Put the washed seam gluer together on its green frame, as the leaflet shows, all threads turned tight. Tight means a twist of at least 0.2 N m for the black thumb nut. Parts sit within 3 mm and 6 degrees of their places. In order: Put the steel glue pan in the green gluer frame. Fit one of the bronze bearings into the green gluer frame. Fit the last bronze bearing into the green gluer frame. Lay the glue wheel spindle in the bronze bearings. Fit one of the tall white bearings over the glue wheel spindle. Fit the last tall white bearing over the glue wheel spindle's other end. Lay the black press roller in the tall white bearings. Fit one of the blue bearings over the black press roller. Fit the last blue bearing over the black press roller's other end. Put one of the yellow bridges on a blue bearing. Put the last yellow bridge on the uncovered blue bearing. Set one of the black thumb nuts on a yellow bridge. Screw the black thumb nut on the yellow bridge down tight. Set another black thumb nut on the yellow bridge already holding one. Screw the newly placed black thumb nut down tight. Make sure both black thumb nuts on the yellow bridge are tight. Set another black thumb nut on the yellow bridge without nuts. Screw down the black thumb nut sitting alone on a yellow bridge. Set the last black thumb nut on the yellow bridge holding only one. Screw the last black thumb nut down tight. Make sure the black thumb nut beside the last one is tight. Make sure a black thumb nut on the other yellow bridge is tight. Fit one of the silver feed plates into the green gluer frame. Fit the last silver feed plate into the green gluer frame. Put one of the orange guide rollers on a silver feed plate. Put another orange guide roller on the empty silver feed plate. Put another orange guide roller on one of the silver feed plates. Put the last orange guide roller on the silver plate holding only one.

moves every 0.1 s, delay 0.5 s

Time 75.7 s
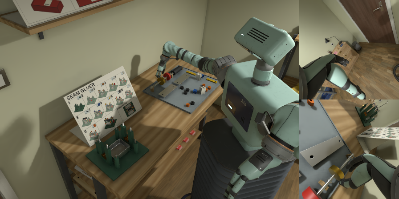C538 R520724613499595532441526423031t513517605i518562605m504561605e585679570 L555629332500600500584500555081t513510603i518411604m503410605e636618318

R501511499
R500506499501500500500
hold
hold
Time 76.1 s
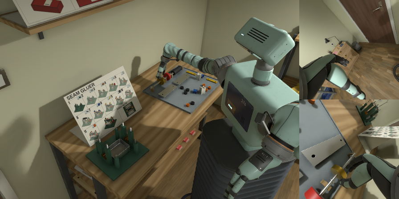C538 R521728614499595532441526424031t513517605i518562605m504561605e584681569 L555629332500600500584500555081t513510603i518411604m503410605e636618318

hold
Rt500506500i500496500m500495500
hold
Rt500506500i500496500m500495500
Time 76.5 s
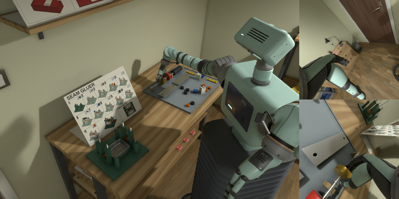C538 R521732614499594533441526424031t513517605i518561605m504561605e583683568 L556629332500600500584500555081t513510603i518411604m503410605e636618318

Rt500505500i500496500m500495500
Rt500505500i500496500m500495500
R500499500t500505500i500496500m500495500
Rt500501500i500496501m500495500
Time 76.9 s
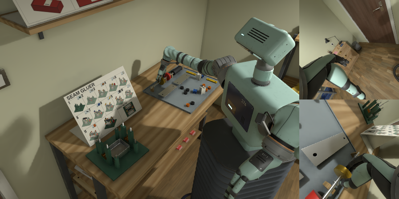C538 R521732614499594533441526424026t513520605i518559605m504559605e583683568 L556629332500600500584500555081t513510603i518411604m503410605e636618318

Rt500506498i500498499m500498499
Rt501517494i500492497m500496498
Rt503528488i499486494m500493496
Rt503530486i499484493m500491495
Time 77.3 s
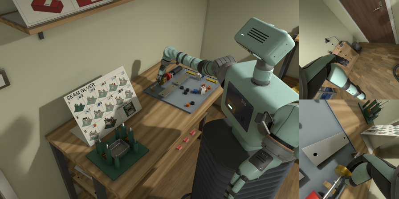C538 R521733614499594533441526424015t513526605i517554605m504553605e583683568 L555629332500600500584500555081t513510603i518411604m503410605e636618318

Ri499483493m500490495
hold
Rm501490496
hold
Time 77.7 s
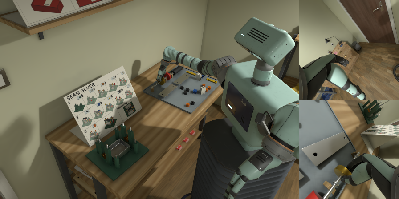C538 R521733614499594533441526424012t513527605i518552605m504551605e583683568 L555629332500600500584500555081t513510603i518411604m503410605e636618318

R500494500
R500487500
R500476498
R499466495e506491506
R497461486
R491462473500501499500
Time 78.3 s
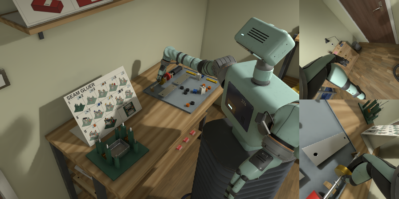C538 R521732614499595533441526424011t513528604i516552605m503552605e583683568 L555629333500600500584500555081t513510603i518411604m503410605e636618318

R486469462499501498500
R484479455498501498500t500528487m500491496
R483484453
R482485452499501499500
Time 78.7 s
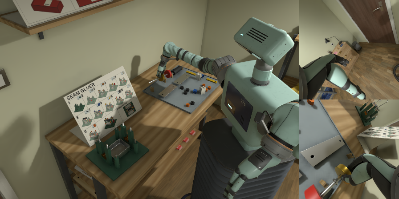C538 R520720611499594533441526424011t515528604i515552605m504551605e587679570 L555629333500600500584500555081t513510603i518411604m503410605e636619318

R482486451498502498500e492497501
R482486451
R482485451498501499500
R482485451498501498500t499528487
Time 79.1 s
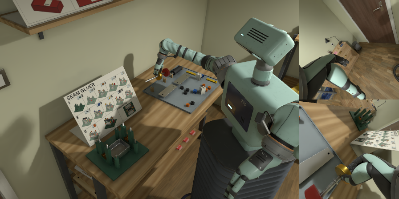C538 R514712596501595532440526424011t515528604i515552605m503550605e589677572 L555629333500600500584500555081t513510603i518411604m503410605e636619318

R482485452
R483485452499501499500e476490500
R483484451498501499500
R482485451498501499500
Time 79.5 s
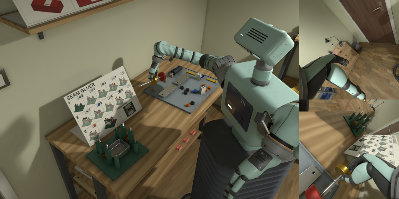C538 R505706572504595530439526425010t514528604i515552605m503550605e585674572 L555629333500600500584500555081t513510603i518411604m503410605e636619318

R482486452499501499500
R482486452499501499500e465490492
R482486451498501499500e463494488
R482487451498501499500t499528487e462495485
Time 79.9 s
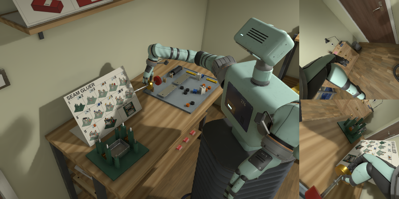C538 R497701551507596528439526426011t513528604i515552605m503551605e575669573 L555629333500600500584500555081t513510603i518411604m503410605e636619318

R483488451498501499500e462498482
R483489451498501499500e460500477
R482491451498501499500e461504473
R482491451499501499500e462505469
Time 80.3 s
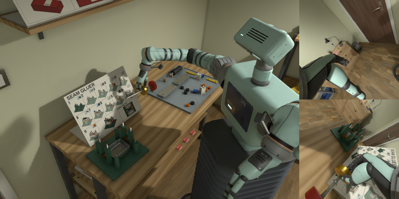C538 R488696530509596526438526426011t513528604i515552605m503551605e559665569 L555629332500600500584500555081t513510603i518411604m503410605e636619318

R482493450499501499500
R482494450498501499500
R482495450498501499500
R482496450499501499500
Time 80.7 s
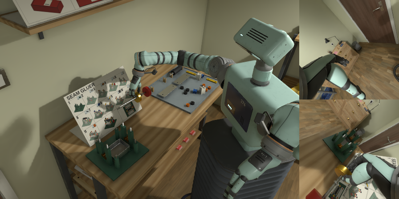C538 R480693509512596524437526427011t512528604i515552605m503551605e543665560 L555629332500600500584500555081t513510603i518411604m503410605e636619318

R483497452499501499500
R485499456499501500500
R487502462499501500500
R490505470499501500500e489507469
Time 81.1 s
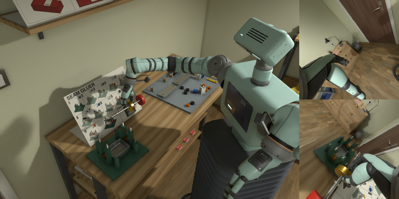C538 R473692489515596522437526427011t511528604i515552605m503551605e531666548 L555629332500600500584500555081t513510603i518411604m503410605e636619318

R494508480499501500500
R497509490
R499505497
R501501499
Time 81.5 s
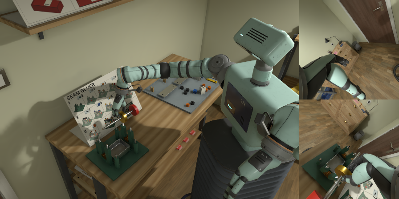C538 R465693467517596521436527428011t511528604i515552605m503551605e518666528 L555629332500600500584500555081t513510603i518411604m503410605e636619318

hold
hold
hold
hold
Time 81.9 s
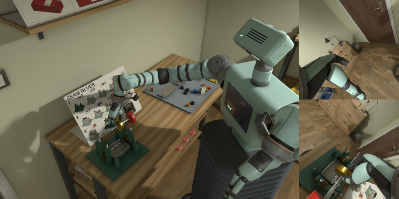C538 R463698462517597519435526428011t511528604i515552605m503552605e517670522 L555629332500600500584500555081t513510603i518411604m503410605e636619318

R501497501
R502497502
hold
hold
hold
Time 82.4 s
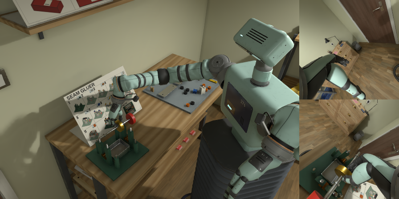C538 R463698461517597519435526428011t511528604i515552605m503552605e517670522 L555629332500600500584500555081t513510603i518411604m503410605e636619318

R501502500501498499500
R502509499501496499500
R503515500500496499500
R502520500
